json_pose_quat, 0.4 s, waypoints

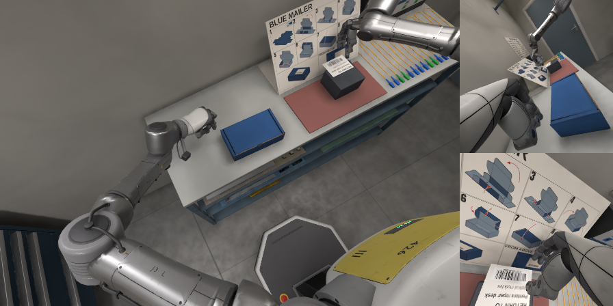R 714 -473 1005, -22 9 -97, 90 -37 -24, 44, tips 14 21 134, 25 81 135, 7 81 135, -11 82 131. L 658 151 1011, 10 -33 -94, -26 90 -34, 0, tips 22 -48 87, 19 -51 134, 7 -47 81, -11 -43 71. Base. Camera 245 238 1786, 35 -11 -93, -47 -88 -7
{"right": {"position": [0.714, -0.473, 1.005], "rotation": [0.101, -0.826, -0.551, 0.067], "gripper": 0.044, "thumb": [0.014, 0.021, 0.134], "index": [0.025, 0.081, 0.135], "middle": [0.007, 0.081, 0.135], "ring": [-0.011, 0.082, 0.131]}, "left": {"position": [0.658, 0.151, 1.011], "rotation": [0.025, -0.140, 0.975, -0.172], "gripper": 0.000, "thumb": [0.022, -0.048, 0.087], "index": [0.019, -0.051, 0.134], "middle": [0.007, -0.047, 0.081], "ring": [-0.011, -0.043, 0.071]}, "base": [0.000, 0.000, 0.000]}

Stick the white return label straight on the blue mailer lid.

{"right": {"position": [0.713, -0.470, 0.989], "rotation": [0.100, -0.826, -0.551, 0.068], "gripper": 0.035, "thumb": [0.015, 0.026, 0.134], "index": [0.025, 0.076, 0.135], "middle": [0.006, 0.076, 0.135], "ring": [-0.011, 0.077, 0.131]}, "left": {"rotation": [0.025, -0.140, 0.975, -0.173], "thumb": [0.023, -0.047, 0.086], "index": [0.019, -0.052, 0.134]}}
